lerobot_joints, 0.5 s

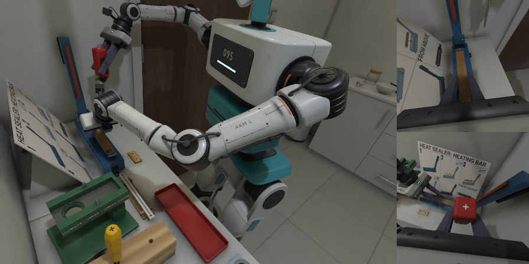R joints 44 100 -40 115 104 -53 -9, 468 -408 284, 56 26 -79, 42 -91 0, 42. L joints 58 -10 -69 60 -120 55 -16, 508 -247 93, 16 -62 -77, -97 -26 0, 29. Torso joints 375. Base. Camera 499 519 599, -41 -73 -55, -90 42 12
{"right_j1.pos": 43.8, "right_j2.pos": 100.2, "right_j3.pos": -39.8, "right_j4.pos": 114.8, "right_j5.pos": 103.9, "right_j6.pos": -53.2, "right_j7.pos": -8.6, "right_grip.pos": 33, "left_j1.pos": 58.0, "left_j2.pos": -9.7, "left_j3.pos": -69.1, "left_j4.pos": 59.7, "left_j5.pos": -120.1, "left_j6.pos": 55.3, "left_j7.pos": -15.9, "left_grip.pos": 23, "t1.pos": 374.6, "forward.pos": 0.0, "left.pos": 0.0, "turn_left.pos": 0.0}

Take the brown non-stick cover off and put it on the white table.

{"right_j1.pos": 43.9, "right_j2.pos": 100.3, "right_j3.pos": -39.8, "right_j4.pos": 114.9, "right_j5.pos": 103.9, "right_j6.pos": -53.2, "right_j7.pos": -8.5, "right_grip.pos": 25, "left_j1.pos": 54.1, "left_j2.pos": -8.1, "left_j3.pos": -74.4, "left_j4.pos": 75.1, "left_j5.pos": -132.0, "left_j6.pos": 58.1, "left_j7.pos": 3.0, "left_grip.pos": 1, "t1.pos": 374.8, "forward.pos": -0.1, "left.pos": 0.0, "turn_left.pos": 0.0}
